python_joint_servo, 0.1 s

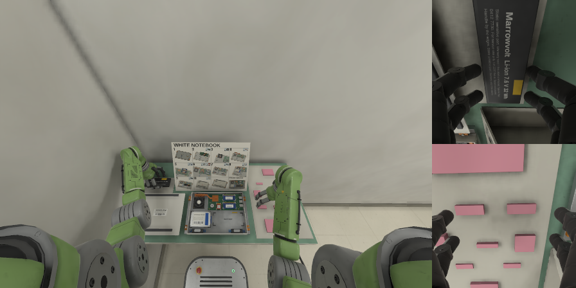R joints 15 -22 40 91 125 141 21, 397 -279 73, 0 0 -100, 0 100 0, 120, tips 18 -68 147, 18 68 147, -18 68 146, -18 -68 146. L joints 25 16 29 48 152 122 -66, 532 340 38, 0 -26 -97, 100 -1 0, 53, tips 18 34 147, 18 -35 146, -18 -35 146, -18 35 146. Torso joints 826. Base. Camera 113 1 822, 68 0 -74, 0 -100 0
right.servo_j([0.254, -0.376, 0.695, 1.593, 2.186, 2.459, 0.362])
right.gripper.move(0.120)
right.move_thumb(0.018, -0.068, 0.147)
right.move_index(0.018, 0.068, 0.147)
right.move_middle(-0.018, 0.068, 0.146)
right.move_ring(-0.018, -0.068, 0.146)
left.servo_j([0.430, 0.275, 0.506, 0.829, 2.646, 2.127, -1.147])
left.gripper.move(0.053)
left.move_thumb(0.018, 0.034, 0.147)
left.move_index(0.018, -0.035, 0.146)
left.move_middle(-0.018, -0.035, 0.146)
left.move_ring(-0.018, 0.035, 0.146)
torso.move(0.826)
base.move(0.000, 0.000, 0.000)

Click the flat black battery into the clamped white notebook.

right.gripper.move(0.119)
right.move_middle(-0.018, 0.068, 0.147)
right.move_ring(-0.018, -0.068, 0.147)
left.gripper.move(0.032)
left.move_thumb(0.018, 0.024, 0.147)
left.move_index(0.018, -0.024, 0.146)
left.move_middle(-0.018, -0.024, 0.146)
left.move_ring(-0.018, 0.024, 0.146)
